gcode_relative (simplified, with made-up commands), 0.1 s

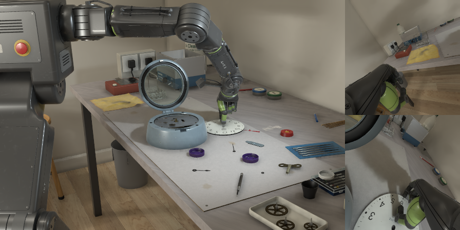R 247 -624 1, -3 3 -100, 100 5 -3, 14, tips 18 26 107, 17 66 109, 7 45 63, -10 42 56, -22 41 51. L 405 72 51, 16 -33 -93, -83 46 -31, 3, tips 17 -34 107, 18 -60 107, 6 -43 74, -10 -40 66, -21 -39 59. Base. Camera -1248 -559 554, 94 7 -33, 6 -100 -4

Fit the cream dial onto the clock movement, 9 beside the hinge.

T1 G91 G1 X0.3 Y0.5 Z3.2 A0.0 B0.0 C0.0 S0.0
T2 G91 G1 X0.0 Y0.0 Z0.0 A0.0 B0.0 C0.0 S2.9
